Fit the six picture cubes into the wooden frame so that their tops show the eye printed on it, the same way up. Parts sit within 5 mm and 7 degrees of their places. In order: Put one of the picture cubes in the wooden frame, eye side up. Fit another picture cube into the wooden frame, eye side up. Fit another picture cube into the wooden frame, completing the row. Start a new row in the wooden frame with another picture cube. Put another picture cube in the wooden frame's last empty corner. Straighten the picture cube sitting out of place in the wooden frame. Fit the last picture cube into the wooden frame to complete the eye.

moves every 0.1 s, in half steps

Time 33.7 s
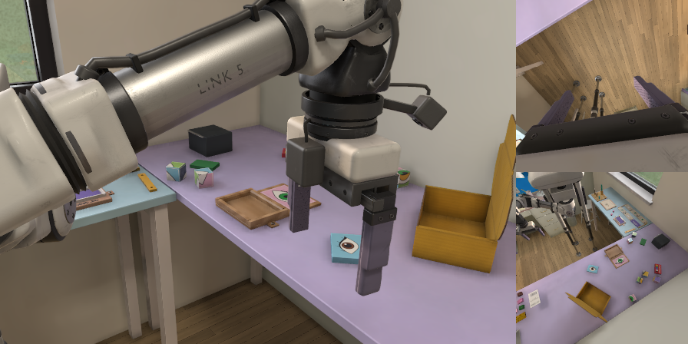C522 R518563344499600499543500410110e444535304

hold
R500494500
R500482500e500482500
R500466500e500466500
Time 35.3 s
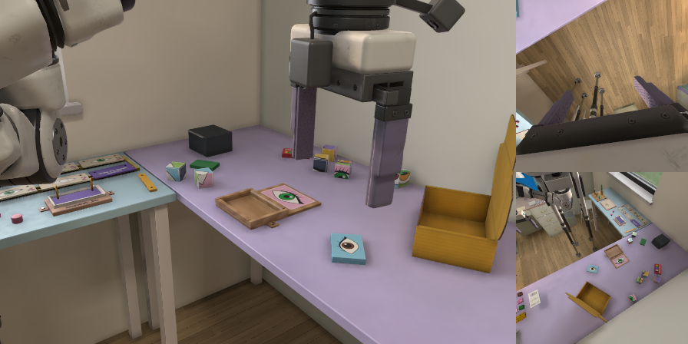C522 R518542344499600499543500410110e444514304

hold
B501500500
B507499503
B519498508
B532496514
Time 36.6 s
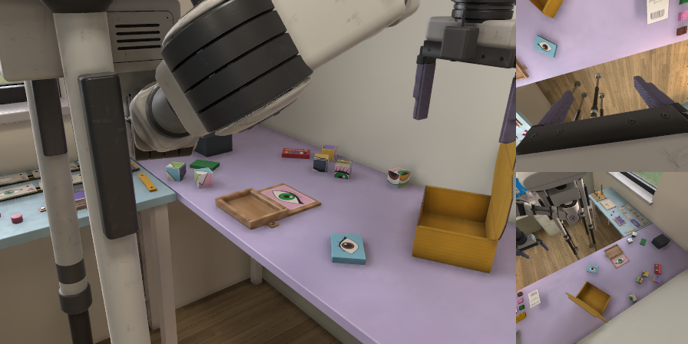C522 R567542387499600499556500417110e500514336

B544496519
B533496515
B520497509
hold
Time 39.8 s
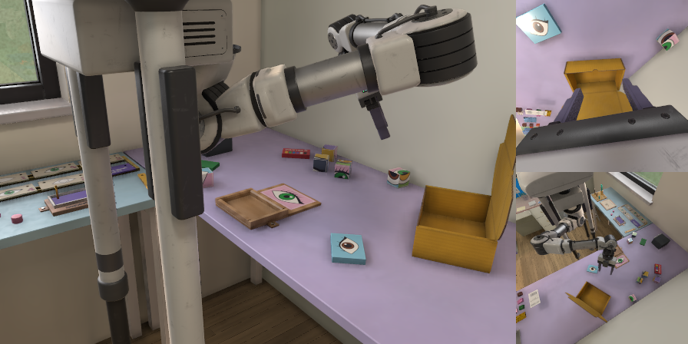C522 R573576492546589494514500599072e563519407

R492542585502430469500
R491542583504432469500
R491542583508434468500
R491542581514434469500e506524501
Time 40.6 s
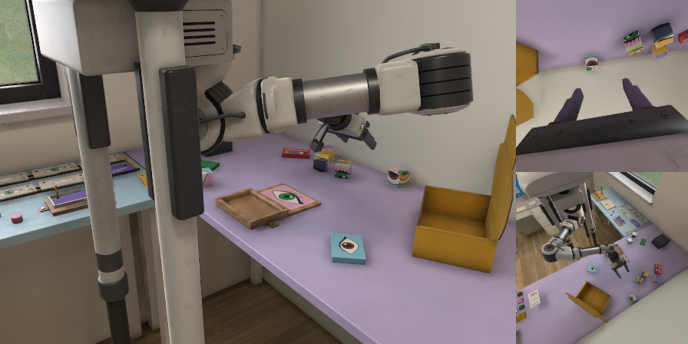C522 R568594528553560560425501566072e567533412

R473554603519444490500
R474558601513456493500
R487558584509472496500
R500554563506484499500
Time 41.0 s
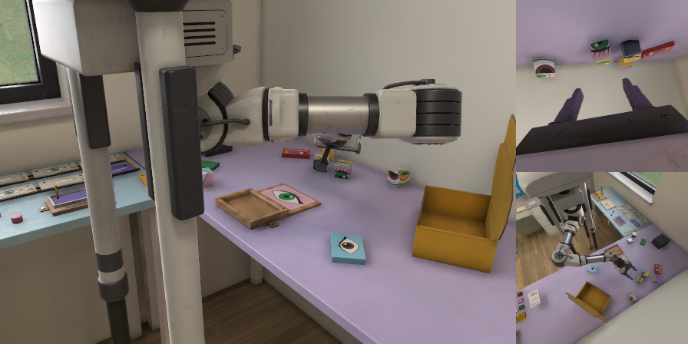C522 R562606549533551579408501538072e568547421

R507540537
R510526519
R507514507
hold
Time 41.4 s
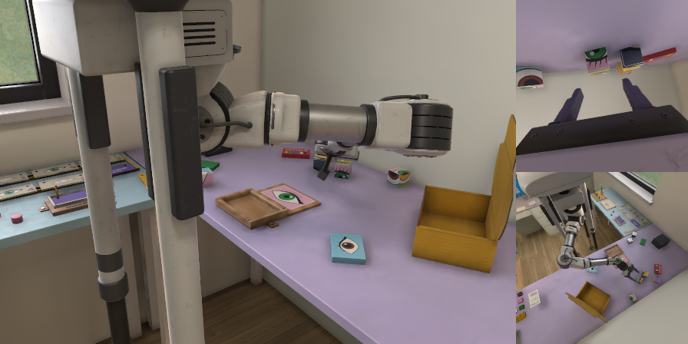C522 R564613554531550581406500535072e568553425

hold
hold
hold
R503510504
R504522509
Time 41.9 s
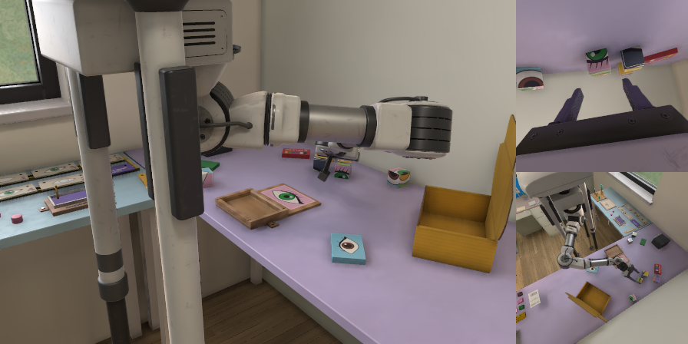C522 R564614555531550581407500536072e568554425

R507538517
R509548525498498500500
R509548525
R508538519500500500482
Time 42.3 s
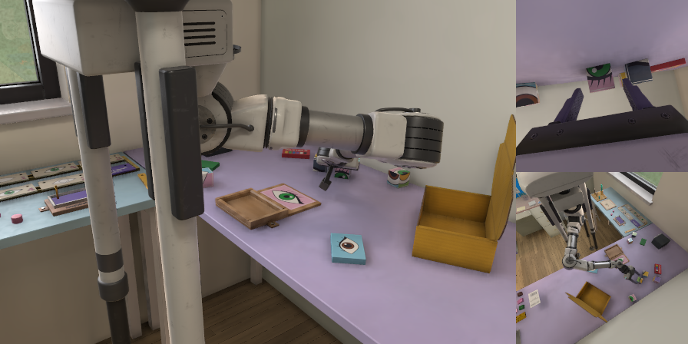C522 R566623560530551581406500535072e567560430

R504526511
R503514507
R501506504
hold
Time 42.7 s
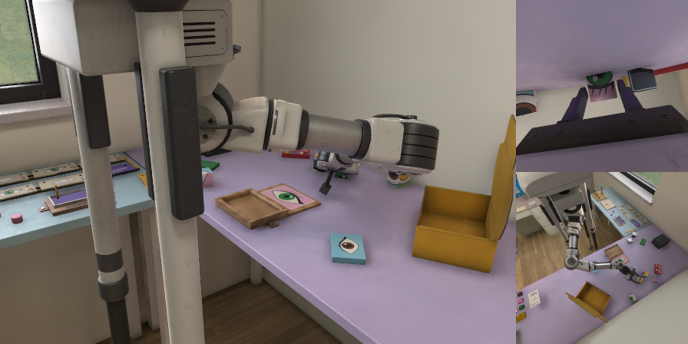C522 R566626561531550581406500535054e567563431

R500500500
hold
hold
hold
R500500500500500500485
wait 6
R500500500500500500496
hold
hold
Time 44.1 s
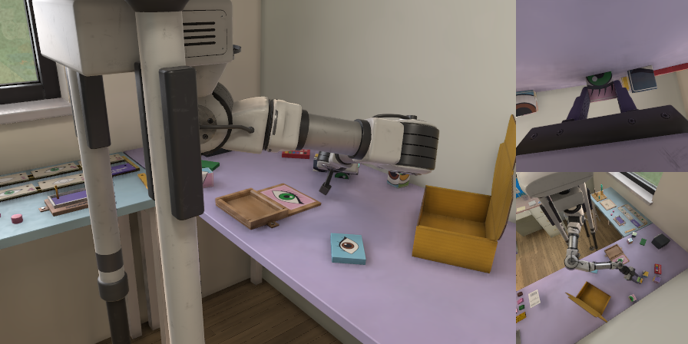C522 R566626561531550581406500535043e567563432

R500488500
R498474498
R486458488494502503500
R469450475489504506500
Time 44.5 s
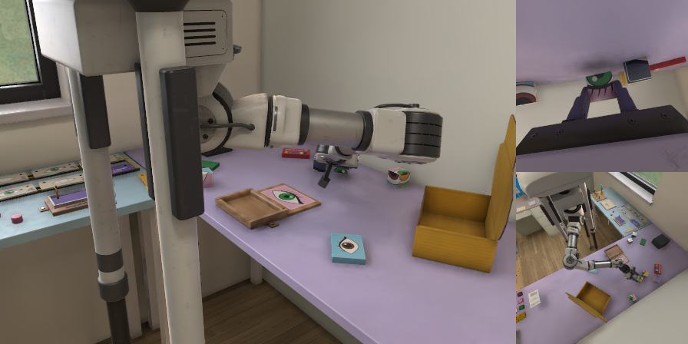C522 R564620559531553579407500536043e567558431

R454448462478510510500
R442456454464514515500e495382529
R435464449453518521500
R435472445446522527500
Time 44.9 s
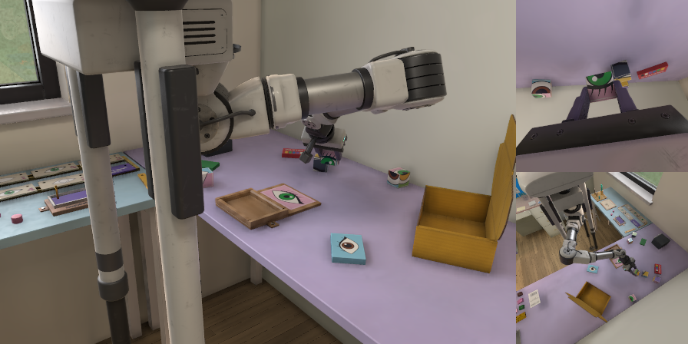C522 R553611549530575559411500546043e567535436

R433476446445524531500
R431480446446524535500
R430486444448522536500
R430490444448522538500
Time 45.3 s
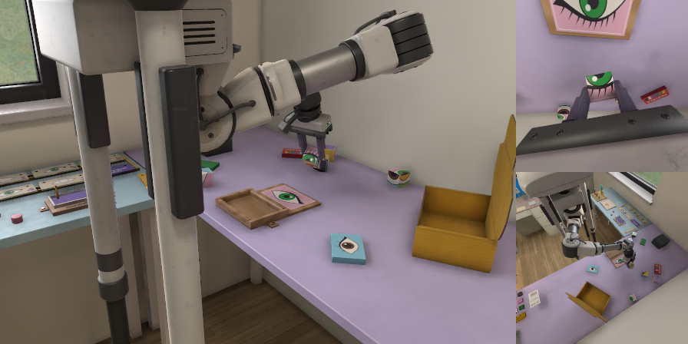C522 R539608537516596521420500560043e562521445

R430494444451522540500
R432498444451524544500e499522525
R432500444454524545500e502532520
R434502443456524545500e505540515
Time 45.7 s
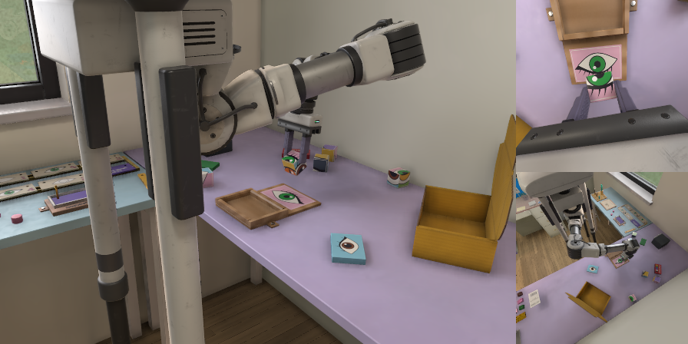C522 R525607525487598487432500573043e561525450

R434504443461520542500e511548502
R439506445469518539500e511544494
R442512450477514529500e512536486
R449516455485510519500e509526484
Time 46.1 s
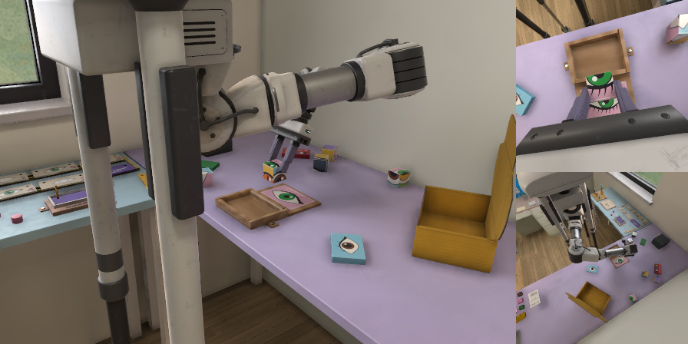C522 R512609514462588471441501581043e563533449

R463518468494504509500
R483518483497502505500
R493510495
hold
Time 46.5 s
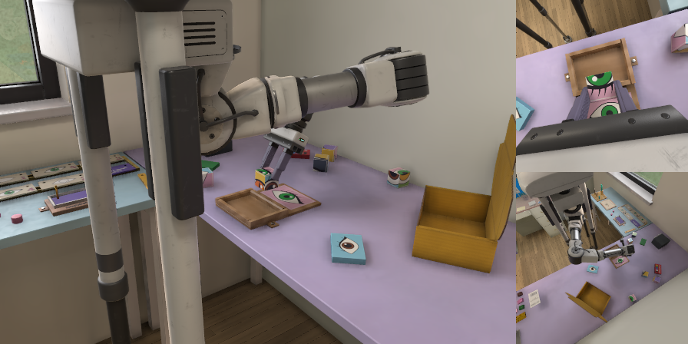C522 R508611511458586470442501581043e564537448

R500500500
hold
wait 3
R493500493
R485504485
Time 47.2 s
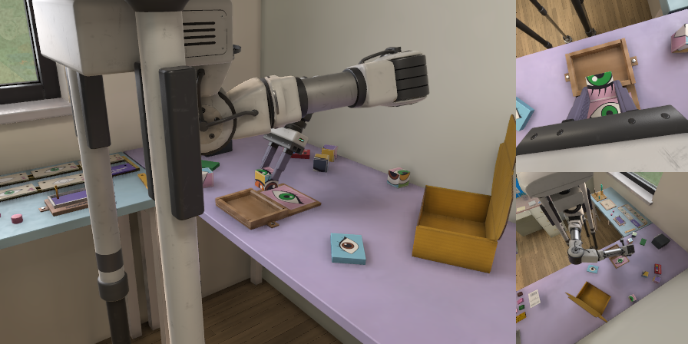C522 R508612510459586470442501581043e564537447

R479512477500498498500
R477522476e501498496
R480532481500498498500
R490538488500498498500
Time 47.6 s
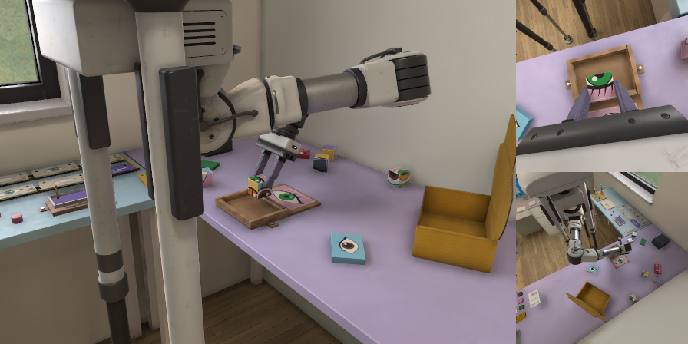C522 R503616506460586469441501581043e565537447

R497538494
R502532500
R502522502
R500512502
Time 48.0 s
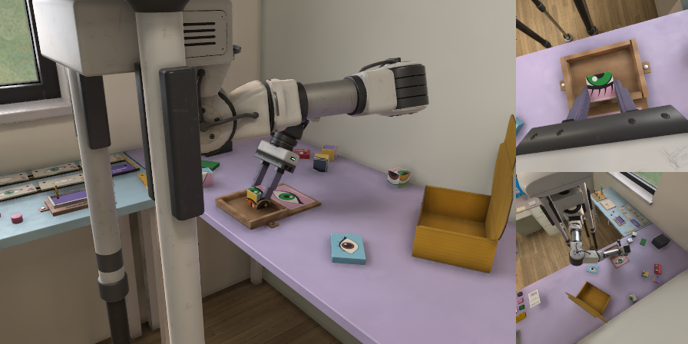C522 R503622505460586469440502580043e565542448

R500506502
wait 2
R500500500500500500513
Re500492500
hold
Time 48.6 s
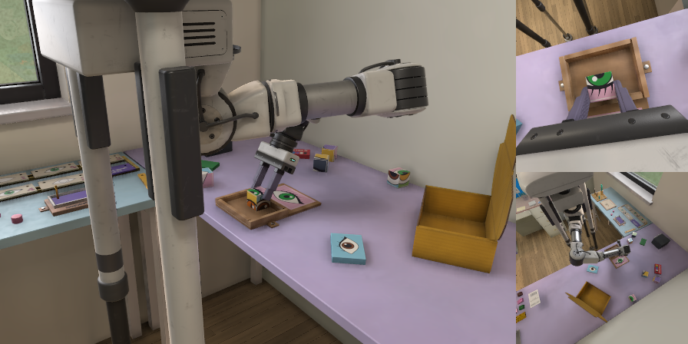C522 R503623505460586469440502580046e565542448

R500496500
R500486500
R500472502502500500516
R505460507
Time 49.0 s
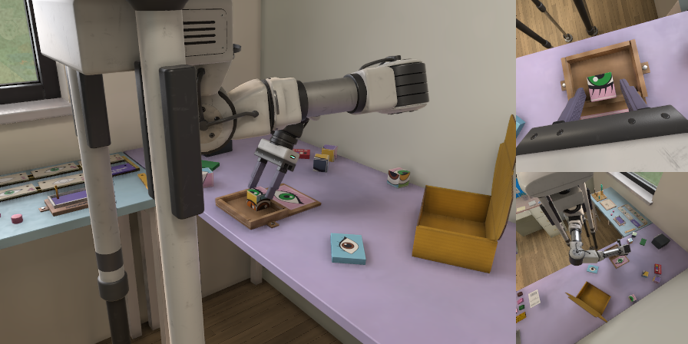C522 R503620505460587469440501580070e565540447

R512454518500504500500e498474498
R529456543500518500500e496476503
R544464569502532498500e497484505
R552474582502552498500e498492502
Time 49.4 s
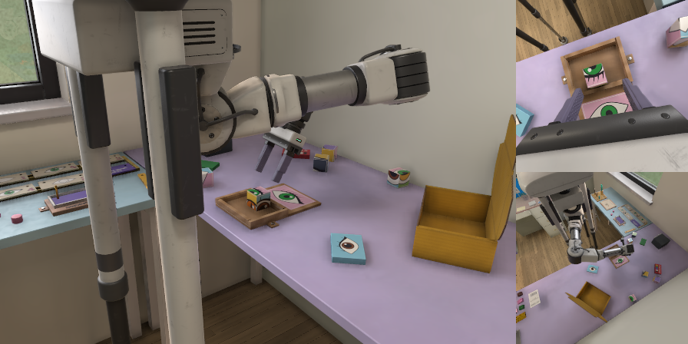C522 R509611514458587475451501587072e564535448

R553484586502568498500e500488492
R555488583501578496500e500488492
R554490579501580494500e500482490
R552492580501582494500e497474494
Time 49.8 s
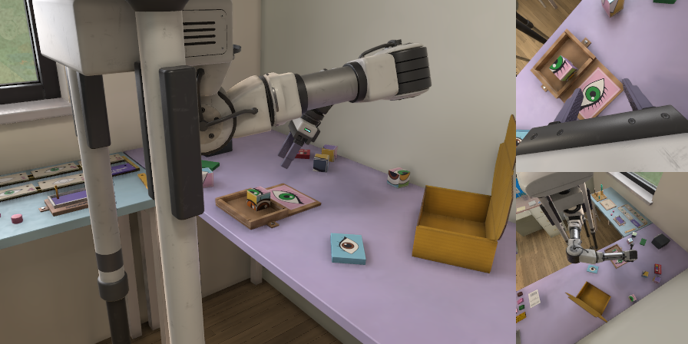C522 R520608532454589499502502600072e564533446

R552496580501584496500e493470505
R550498582499584496500e488464512
R552496582499584494500e483460526
R552498582497584494500e476456535
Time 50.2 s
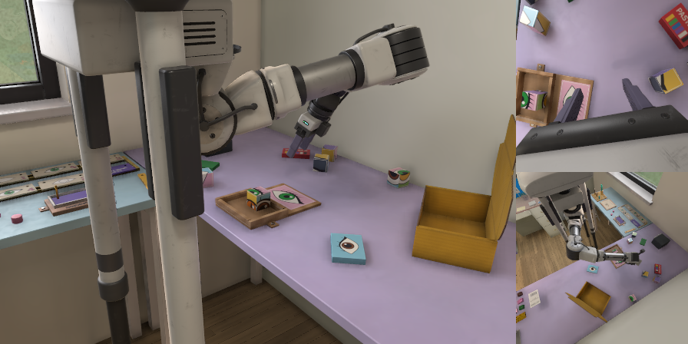C522 R531608549465590524559501581072e562526449

R550498580497584496500e474464544
R550500580497584496500e475482550
R550502580495584497500e472494558
R550502582496584499500e468504567
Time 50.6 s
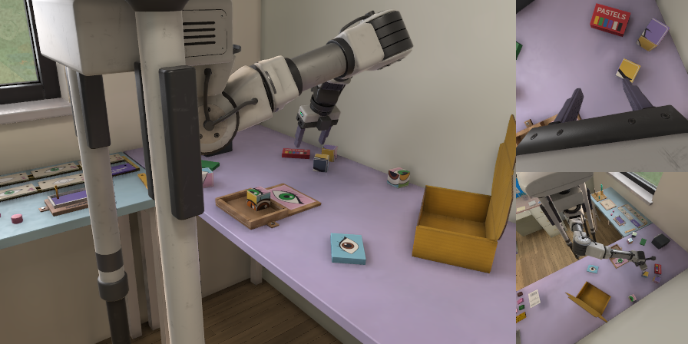C522 R541608566487592537595501532072e556521460

R553502584494584499500e459508575
R555506587494580499500e448516589
R556508591496572499500e439530597
R553514584496552499500e440548589
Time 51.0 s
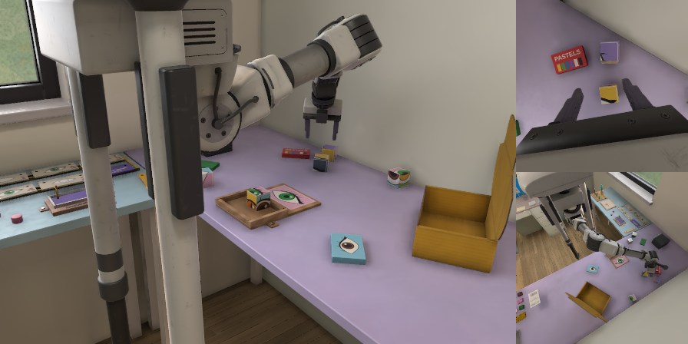C522 R553608584508593535597501475072e546525478

R544518569498532500500
R531520545498516500500
R515520526
R506512511500500498500
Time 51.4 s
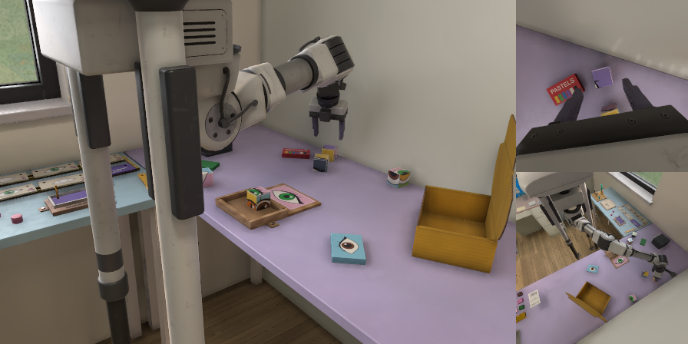C522 R560612595513594532592501461072e538536489

hold
R500502500
hold
hold
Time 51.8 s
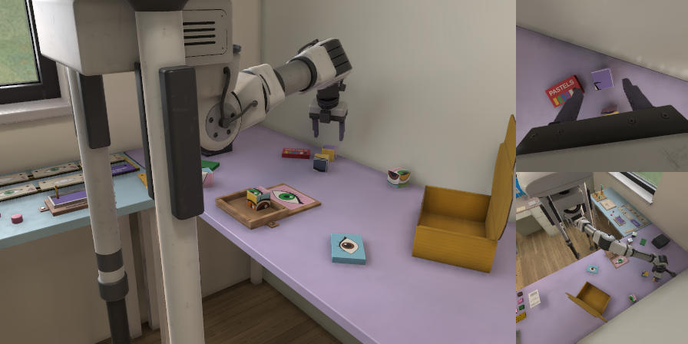C522 R560613595513594532592500461072e537537490

hold
hold
R504510499
R506524501
R507542507500498500500
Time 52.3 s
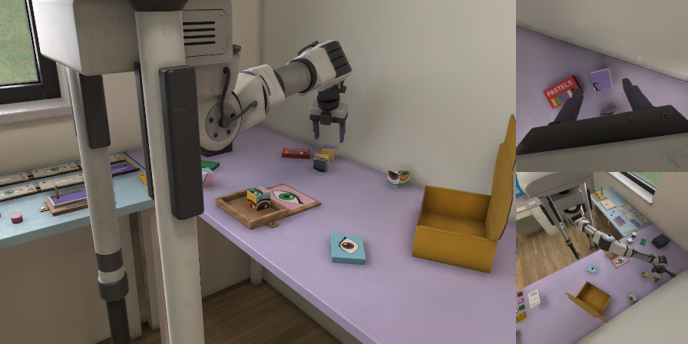C522 R561615595513594532592500461072e537539490

R507552513
R507550515
R505542513500500500482
R503528507
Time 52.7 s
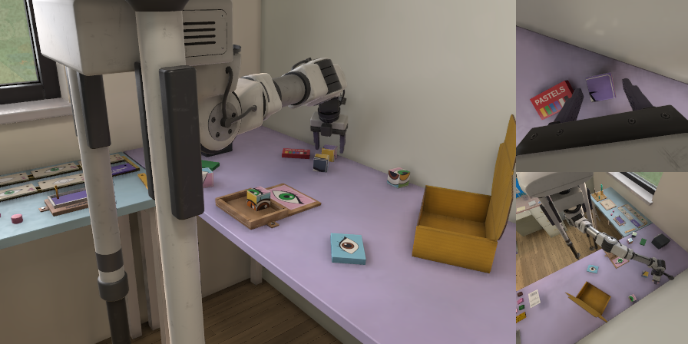C522 R562625598513594532592500462072e533548494

R503518504
R502508502
hold
hold
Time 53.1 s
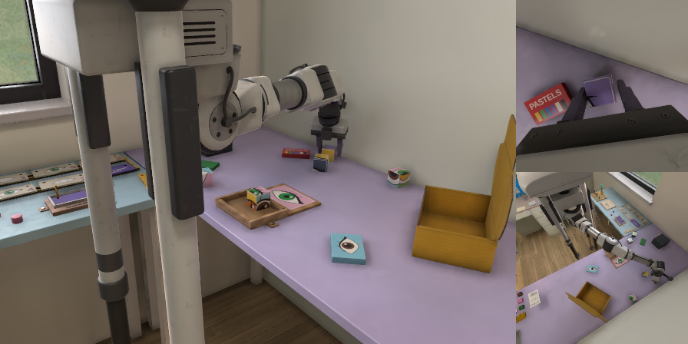C522 R562627598513594532592500462054e532551495

hold
hold
hold
R500500500500500500486
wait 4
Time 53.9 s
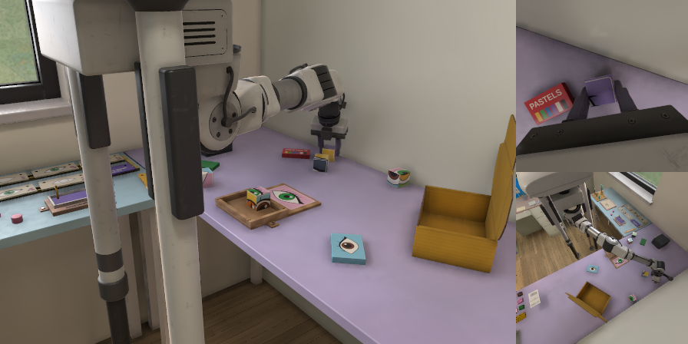C522 R562627598513594532592500462043e532551495

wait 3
R500486500
R498470498e507470497
R490448488500504500500
R476436472500508500500
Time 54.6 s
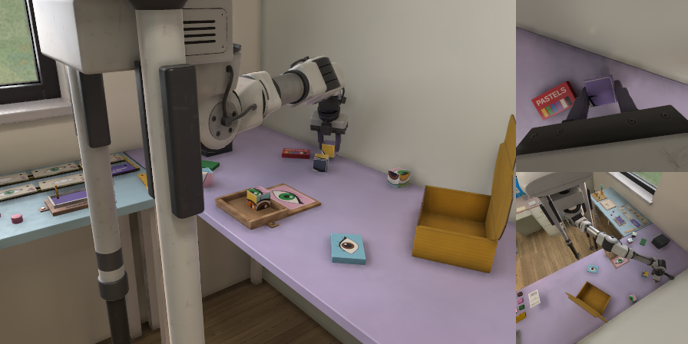C522 R562622598514594532592500461043e534544494

R460442449500518500500
R444454429500526502500e546412440
R430470412500532502500e543428437
R420484399498536502500e541452437
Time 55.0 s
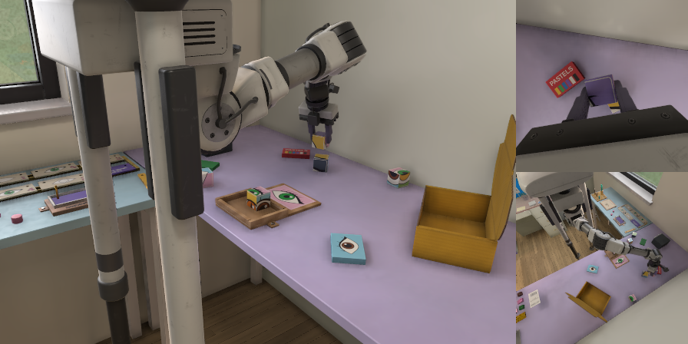C522 R551612584519594530584500446043e543526481

R415500396498540500500e535472447
R415516396500540500500e531494458
R423536407500536500500e521506474
R434552421500530500500e510510490
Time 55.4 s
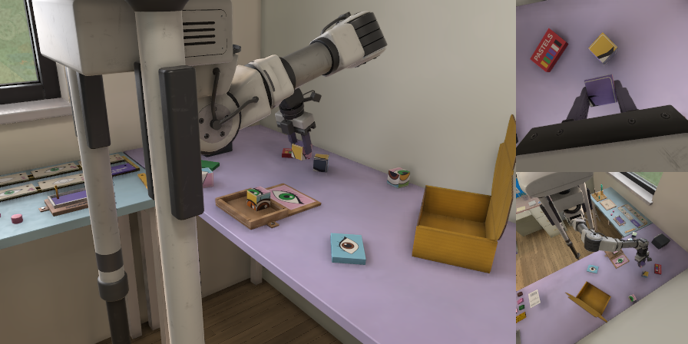C522 R534614562527593524566500425043e550523472

R453558446500520500500e503516504
R474558470e500524510
R491546487
R497532496
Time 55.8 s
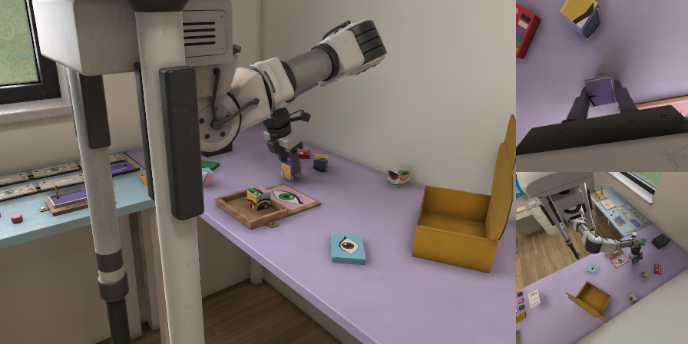C522 R527625555529593522559500419043e550527473

R500518500500502500500
hold
hold
R500504500500500502513
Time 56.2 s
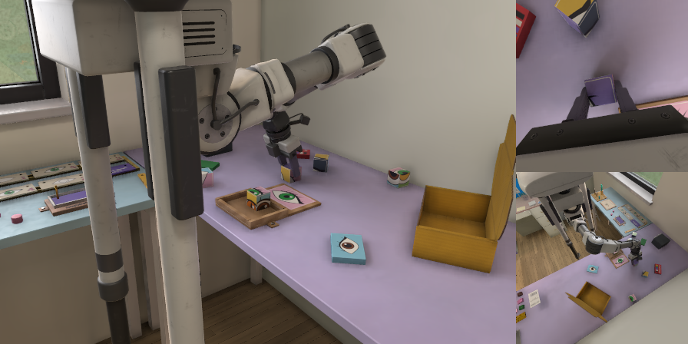C522 R527627554529593521559500419043e550528474

R500500500
hold
R500498500
R502486500
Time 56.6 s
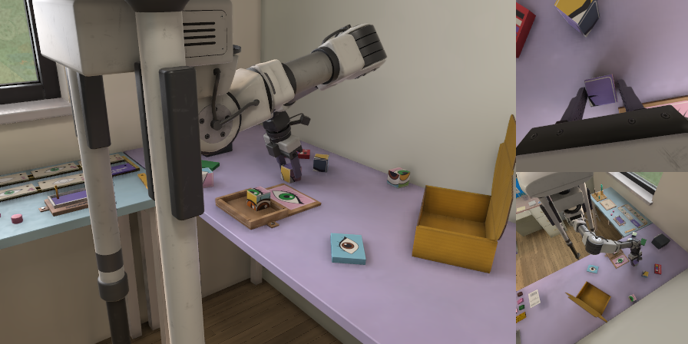C522 R527627554528593521559501419056e550528473

R500474500500500500515
R500466500
R500464500500496498500e497472493
R500468500502486498500
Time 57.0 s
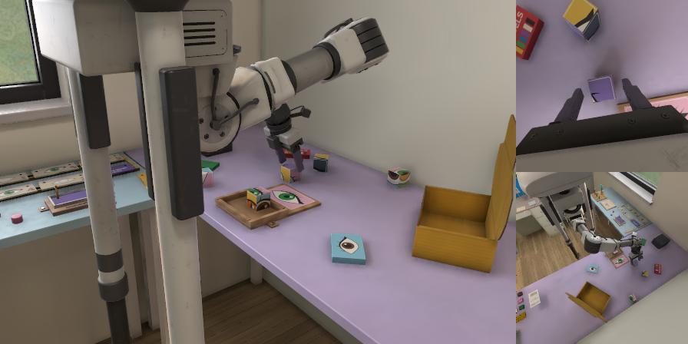C522 R527621554529593522559500420071e550524472

R500476500505474495500
R504482497509458492500e529506458
R505484495512444490500e536510444
R508488490514434489500e536502432
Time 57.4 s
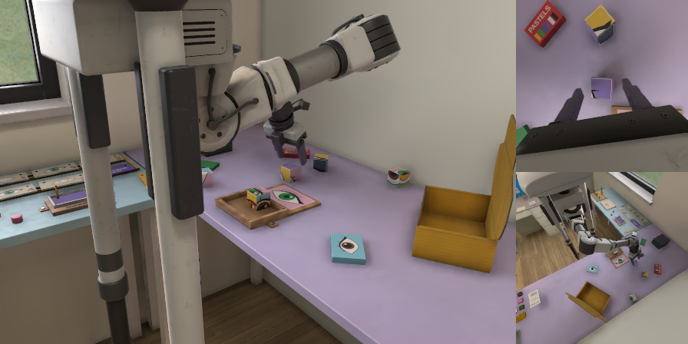C522 R528616554525590535580501440071e555523464

R510492488517428491500e532492425
R512496486519428492500e531492419
R512500486519428494500e526494424
R511504484518428499500e523504428
